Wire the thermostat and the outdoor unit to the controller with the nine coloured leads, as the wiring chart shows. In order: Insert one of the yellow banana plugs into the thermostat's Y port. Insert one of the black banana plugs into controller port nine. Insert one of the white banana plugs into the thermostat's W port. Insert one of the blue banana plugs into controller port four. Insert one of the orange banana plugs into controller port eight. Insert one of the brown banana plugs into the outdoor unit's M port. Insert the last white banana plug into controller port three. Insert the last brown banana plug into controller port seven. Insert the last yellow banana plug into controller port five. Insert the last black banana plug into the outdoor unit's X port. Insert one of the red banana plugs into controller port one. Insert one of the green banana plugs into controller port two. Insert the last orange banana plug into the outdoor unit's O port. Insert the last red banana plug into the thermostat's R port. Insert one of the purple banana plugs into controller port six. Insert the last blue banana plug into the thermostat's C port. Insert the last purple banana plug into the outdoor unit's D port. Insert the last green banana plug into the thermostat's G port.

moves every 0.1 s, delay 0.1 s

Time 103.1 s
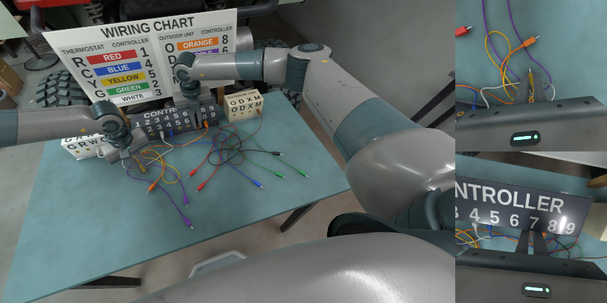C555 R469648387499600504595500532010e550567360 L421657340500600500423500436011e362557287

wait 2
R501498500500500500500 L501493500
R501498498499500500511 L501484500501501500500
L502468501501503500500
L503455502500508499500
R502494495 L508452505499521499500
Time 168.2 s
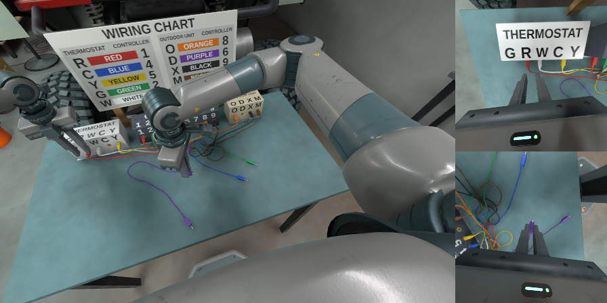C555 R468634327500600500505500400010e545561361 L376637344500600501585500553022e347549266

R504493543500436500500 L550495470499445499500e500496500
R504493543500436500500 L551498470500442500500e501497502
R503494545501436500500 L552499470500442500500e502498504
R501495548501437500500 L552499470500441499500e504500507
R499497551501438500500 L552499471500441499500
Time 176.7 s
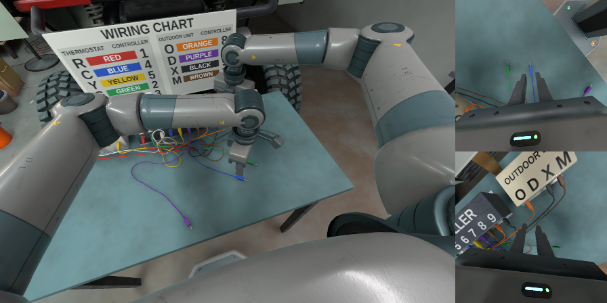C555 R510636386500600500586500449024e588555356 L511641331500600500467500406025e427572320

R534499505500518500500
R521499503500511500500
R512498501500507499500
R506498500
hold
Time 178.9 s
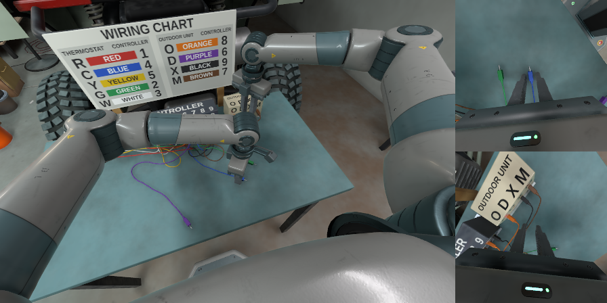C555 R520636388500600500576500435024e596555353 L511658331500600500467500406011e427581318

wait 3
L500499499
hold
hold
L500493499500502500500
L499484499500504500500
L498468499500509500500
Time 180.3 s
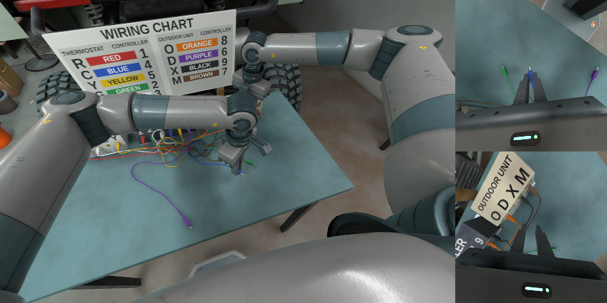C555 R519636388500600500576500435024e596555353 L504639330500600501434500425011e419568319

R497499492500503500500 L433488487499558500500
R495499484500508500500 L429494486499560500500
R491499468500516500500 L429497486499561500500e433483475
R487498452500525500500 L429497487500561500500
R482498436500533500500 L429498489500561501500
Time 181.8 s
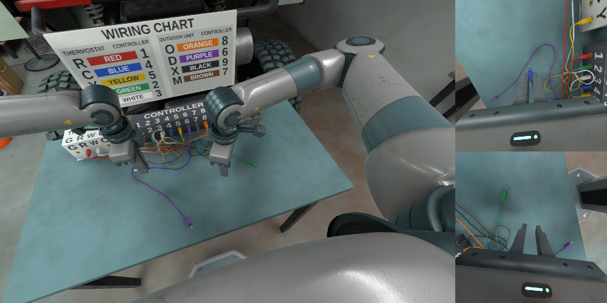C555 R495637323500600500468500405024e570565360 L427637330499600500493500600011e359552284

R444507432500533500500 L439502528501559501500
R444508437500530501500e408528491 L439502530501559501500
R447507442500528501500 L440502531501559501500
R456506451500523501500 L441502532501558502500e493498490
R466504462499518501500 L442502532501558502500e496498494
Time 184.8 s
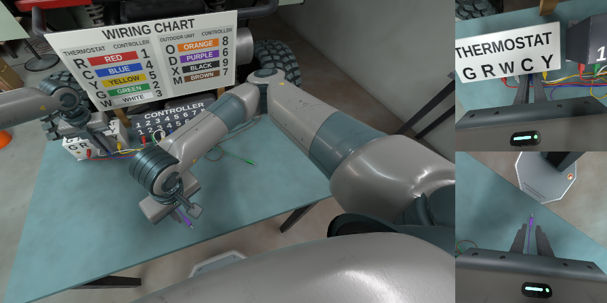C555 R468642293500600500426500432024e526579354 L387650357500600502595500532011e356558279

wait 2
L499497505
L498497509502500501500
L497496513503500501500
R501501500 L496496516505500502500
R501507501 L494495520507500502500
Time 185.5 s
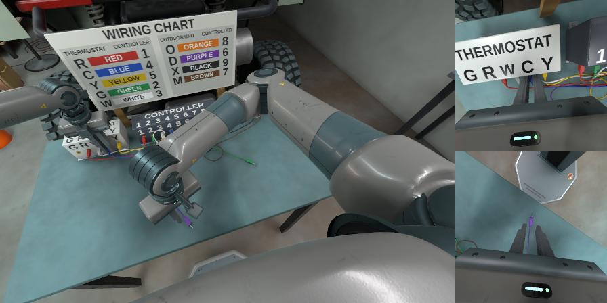C555 R468642293500600500426500432024e526579354 L386650358500600502595500531011e357558281

R500515502500501500500 L493495522508500503500
R500530503 L493495522
R499542503 L495496517
R500543502 L496497513505500502500
R500535502 L499497504502500500500
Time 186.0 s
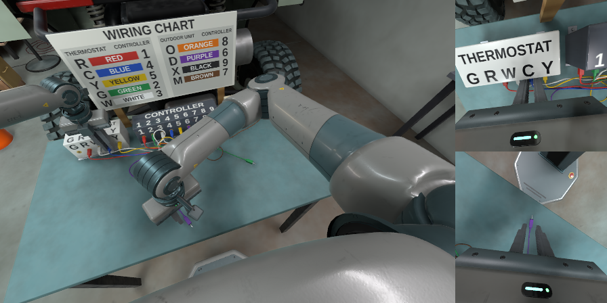C555 R468651294500600500426500433024e528586353 L385650361498600505595500532011e357558282

R500522501500500500500 L500498501501500500500
L501498499500500500500
hold
R501501499
hold
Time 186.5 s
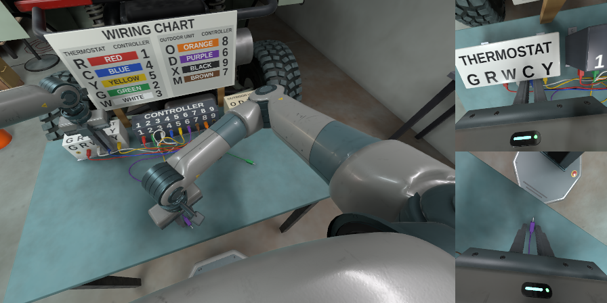C555 R468658294500600500426500433024e530589351 L385650360498600504595500532011e357558281

R502499499500500500475
R501499499
hold
hold
hold
hold
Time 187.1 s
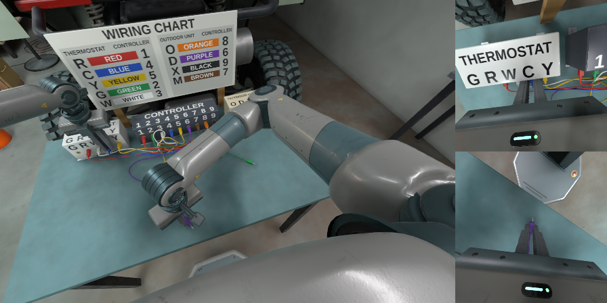C555 R468658293500600500426500433010e529589351 L386650360498600504595500532011e357558280

R501492499500499500500 L502498499500500499500
R502483500500496500500 L502498498499500499511
R502465501500491500500e495473509 L502498499
R504449504500484500500e497459514 L501498499
R511440516500474500500e510448519 L502493497499500500500
R521440531500464500500e531442523 L502484494499500500500
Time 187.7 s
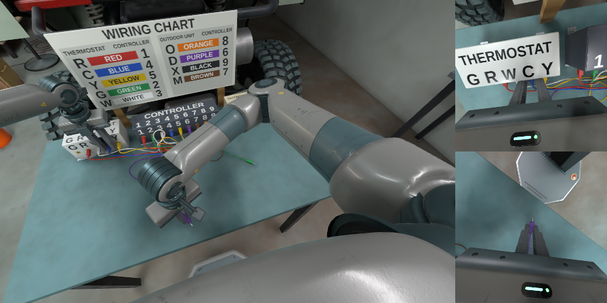C555 R468648294500600500433500426010e528579354 L386649360499600503595500532022e357557281

R532453549500457500500e556446523 L505468489498499500500e496481496
R540466561500453500500 L509455483498497500500
R544477569500451500500 L520453478498487499500
R546483572500450500500 L531459474498475499500
R545486571500451500500 L542473473498461499500
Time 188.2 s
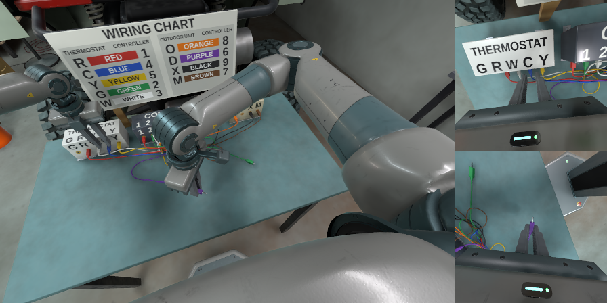C555 R480632314500600500483500401010e554562361 L389637355500600502593500538022e354549277

R543488569500453500500 L549485473498451499503
R541490567501453500500 L554494473499446499500e508495511
R539492566501453499500 L555498473499443500500
R538494566501453499500 L556499473500442500500
R536497565501452499500 L556499474500441500500
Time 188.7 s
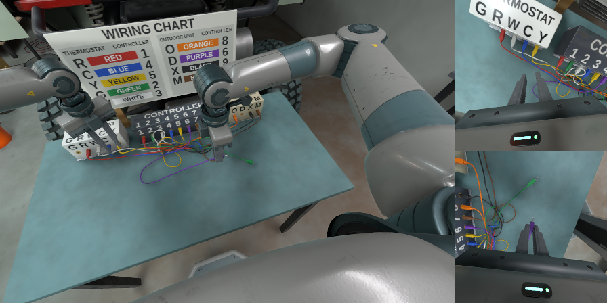C555 R495629340500600500544500410010e580555359 L407632345500600500552500585025e356547280

R535499565501451500500 L556499474500441499500
R534502565501450500500 L556499474500441499500e516501520
R533504566502449500500e527494491 L556499473500442499500e519502522
R531506566502449499500 L556499474500442499500e521502524
R529507565503448500500 L556499474500442499500e524504526
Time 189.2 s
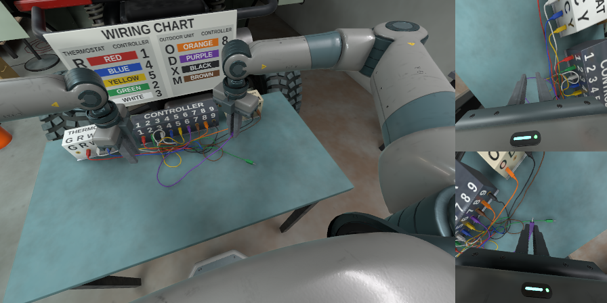C555 R508629365500600500589500454010e593552355 L428632335500600500479500598025e362547287

R528510564502448500500 L557500477500441499500e528506529
R527514564503449500500 L558501479500440500500e532508532
R524522560502454500500 L562502483500440500500e539510536
R517534549502465500500e496510501 L565504488500439500500e546511538
R509543536502476500500e489524503 L568505493500438499500e553513538
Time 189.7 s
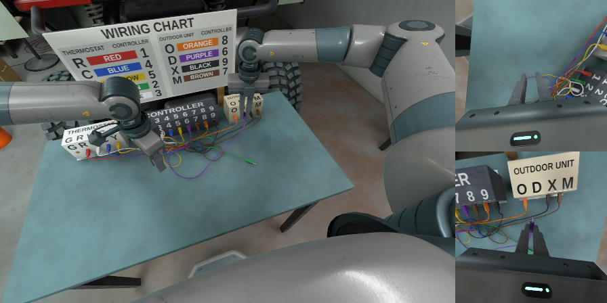C555 R518634389499600502599501516010e596554354 L450632328499600500417499555025e374549299

R503542522 L571506499500438499500e557515539
R500535512 L574507504500438499500e562516538
R499524506 L576509509500438499500
R499514502 L578510514501439500500
R498506500 L578511516501439500500
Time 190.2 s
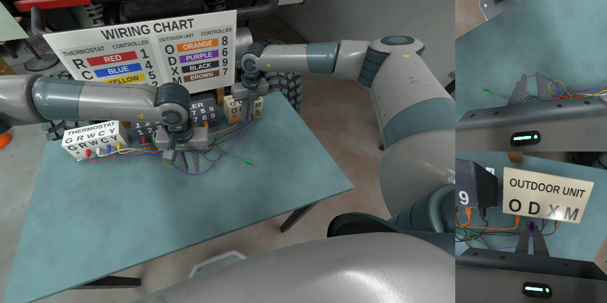C555 R520648397499600503595500531010e593561354 L477636329500600500402500478025e398555314

L576511517501441500500
L571510515501445499500
L563508514501452499500
L549506510501462499500
L535504507501473499500
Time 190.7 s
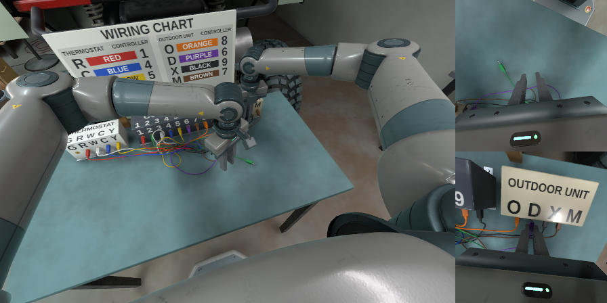C555 R519650397499600503595500532010e592562354 L504640335500600500441499419025e423562321

L521502504501483500500
L512501502500490500500
hold
hold
hold
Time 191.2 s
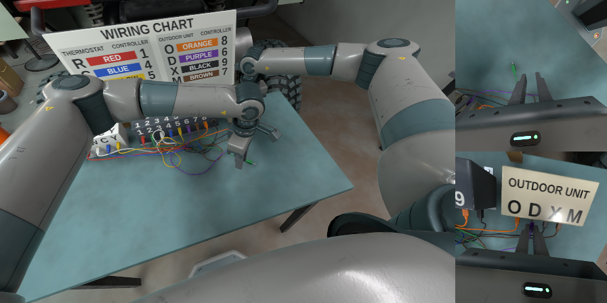C555 R519650397499600503595500532010e592562354 L512641337499600500459499409025e429564322

hold
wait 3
R498498498 L497499498
hold
hold
hold
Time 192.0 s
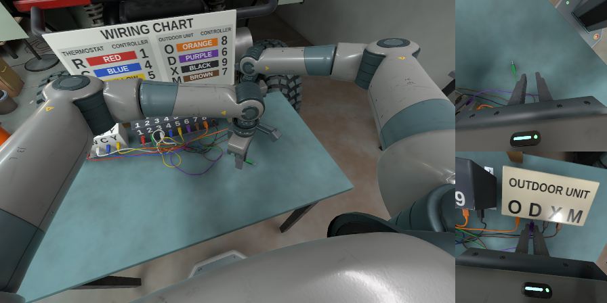C555 R519649397499600503595500532010e592561354 L511641337500600500459499409025e428564322

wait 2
R499499501
R499499503
R497499506
R496499509
R495498514501500500500
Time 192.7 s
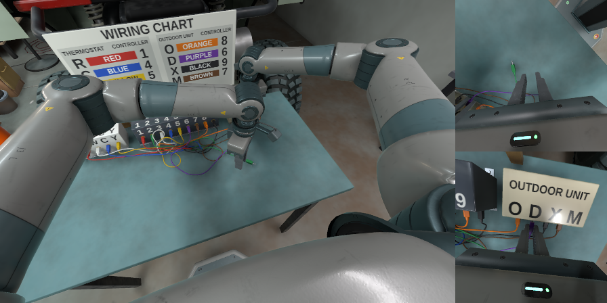C555 R518649398499600503595500532010e590562355 L511641337500600500459499409025e428564322

R493497518503500501500
R492496521505500501500
R493494520507500502500
R493494519
R494494518
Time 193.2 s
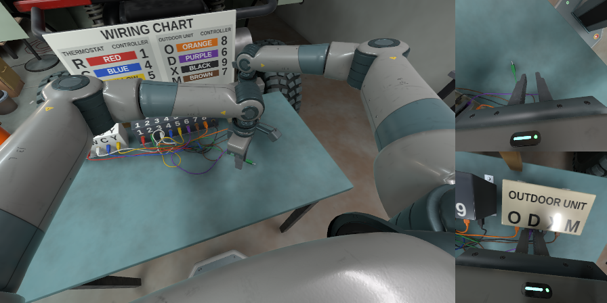C555 R517650403499600503595500532011e587562357 L511640337499600500459500409025e428564323

R496496513505500501500
R498497507503500501500
R499497503502500500500
R499497501
hold
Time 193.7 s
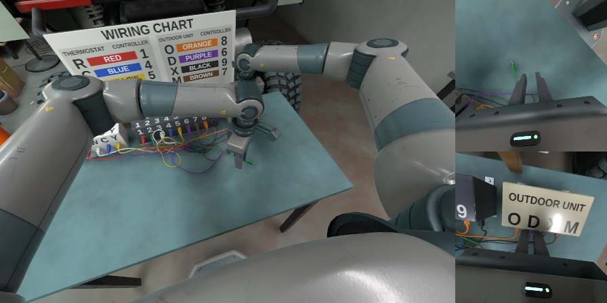C555 R517650403499600503595500532010e587562357 L511641337500600500459499409025e428564322

R498498501501500501500
hold
hold
hold
hold
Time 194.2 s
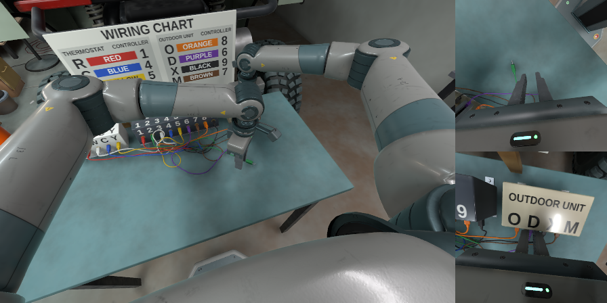C555 R517650403499600503595500532010e588562356 L511641337500600500459499409025e428564322

R499498500501500500500
R500498498500500500511
hold
R500498498
hold
R500497498
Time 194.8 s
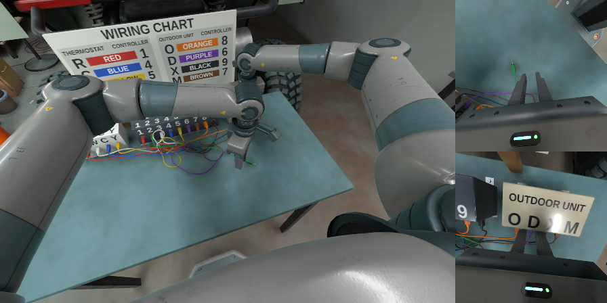C555 R517649402499600503595500532021e588562355 L511641337500600500459499409025e429564321

R500492496
R501484493499500499500 L500500500
R505468488498500499500 L503501504
R511455484497500499500 L508503510501501499500
R529453484 L516505519501503500500
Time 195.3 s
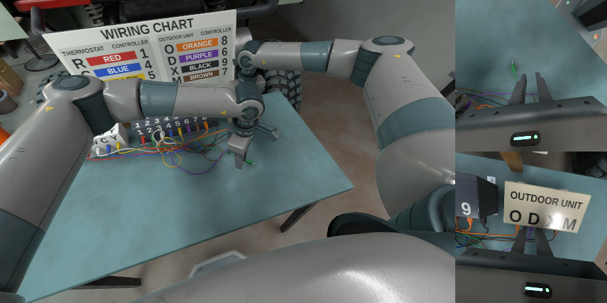C555 R518644400499600502595500532021e591559355 L512641337500600500459499409025e430564322

R549459488498500499503 L522508527501504500500
R569471494 L523508528
R581479499e555488473 L520507525500503500500
R582485502e553490471 L513505517
R576487503 L507503510
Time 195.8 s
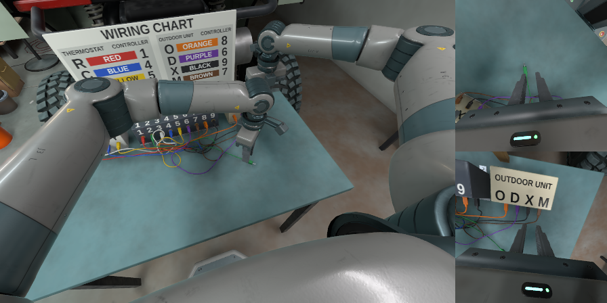C555 R539631398500600500595500532024e609552347 L519644347499600499455499410025e439565322

R560491501 L503501504
R545493501
R529495500
R517497500
R508498500
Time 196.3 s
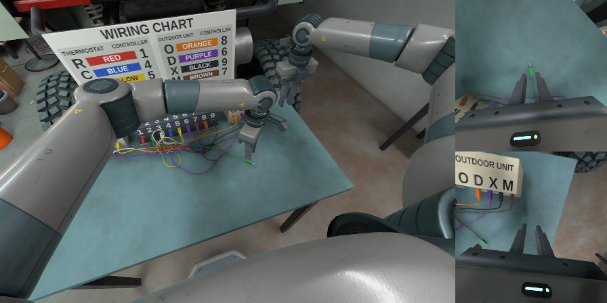C555 R559628399500600500595500532024e620551340 L520644349500600500455500411025e440566322

hold
hold
hold
hold
L499505499
L498512499
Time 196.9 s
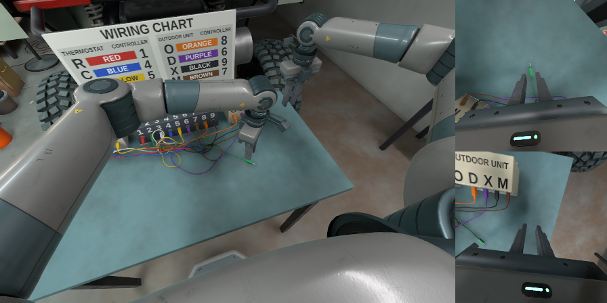C555 R560628399500600500595500532024e620551339 L520645349500600500455500411025e440566322

L498524500
L498533500
L498533499
L498527499
L499517499
